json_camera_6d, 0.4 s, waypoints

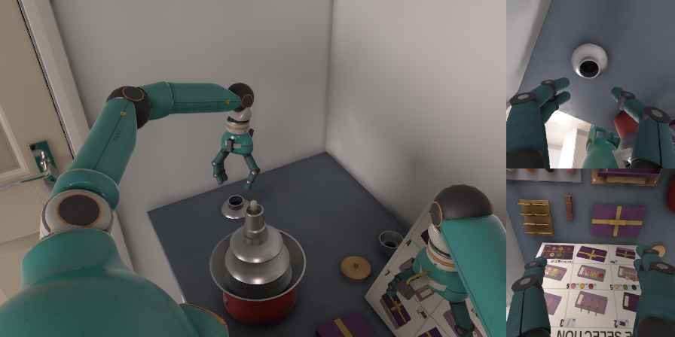R 284 240 770, 5 78 62, -50 -52 70, 126, tips 0 -75 146, 12 74 147, -12 74 147. L -48 34 1290, -6 90 43, 88 26 -41, 61, tips 0 39 145, 12 -39 146, -12 -38 147. Base. Camera 924, -5 -78 -62
{"right": {"position": [0.284, 0.240, 0.770], "rotation": [-0.864, 0.346, -0.365, -0.500, -0.516, 0.695], "gripper": 0.126, "thumb": [0.000, -0.075, 0.146], "index": [0.012, 0.074, 0.147], "middle": [-0.012, 0.074, 0.147]}, "left": {"position": [-0.048, 0.034, 1.290], "rotation": [0.475, -0.351, 0.807, 0.878, 0.256, -0.405], "gripper": 0.061, "thumb": [0.000, 0.039, 0.145], "index": [0.012, -0.039, 0.146], "middle": [-0.012, -0.038, 0.147]}, "base": [0.000, 0.000, 0.000]}

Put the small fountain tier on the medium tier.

{"right": {"position": [0.284, 0.240, 0.769], "rotation": [-0.864, 0.346, -0.365, -0.500, -0.516, 0.695], "gripper": 0.126, "thumb": [0.000, -0.075, 0.146], "index": [0.012, 0.074, 0.147], "middle": [-0.012, 0.074, 0.147]}, "left": {"position": [-0.047, 0.088, 1.334], "rotation": [0.474, -0.356, 0.805, 0.878, 0.257, -0.403], "gripper": 0.061, "thumb": [0.000, 0.039, 0.145], "index": [0.012, -0.038, 0.146], "middle": [-0.012, -0.039, 0.147]}, "base": [0.000, 0.000, 0.000]}
